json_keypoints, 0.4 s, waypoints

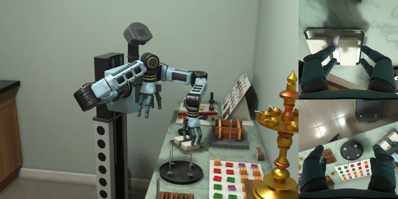R 320 -329 294, 0 0 -100, 0 100 0, 112, tips 19 -66 131, 19 66 131, -19 66 131, -19 -66 131. L 415 -27 54, -1 0 -100, 78 -62 -1, 59, tips 19 38 131, 19 -38 131, -19 -38 131, -19 38 131. Base. Camera 969 -1607 776, -43 85 -29, 89 45 0
{"right": {"points": [319.8, -328.8, 414.2, 319.6, -394.5, 294.1, 319.6, -262.8, 294.3], "thumb": [18.6, -65.9, 131.1], "index": [18.6, 65.7, 131.2], "middle": [-18.6, 65.7, 131.2], "ring": [-18.6, -65.7, 131.2]}, "left": {"points": [416.3, -27.3, 173.8, 446.1, -51.8, 53.5, 384.0, -2.5, 54.2], "thumb": [18.5, 37.6, 130.9], "index": [18.6, -38.0, 131.1], "middle": [-18.6, -37.5, 130.8], "ring": [-18.6, 38.0, 130.8]}, "base": [0.0, 0.0, 0.000]}

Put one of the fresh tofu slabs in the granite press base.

{"right": {"points": [319.5, -328.5, 414.3, 319.3, -394.3, 294.2, 319.4, -262.6, 294.3]}, "left": {"points": [415.8, -27.1, 157.4, 446.9, -51.4, 37.3, 383.9, -2.4, 37.6], "thumb": [18.5, 38.4, 130.9], "index": [18.6, -38.2, 130.6], "middle": [-18.6, -38.7, 130.8], "ring": [-18.6, 38.5, 130.7]}, "base": [0.1, -0.3, 0.000]}
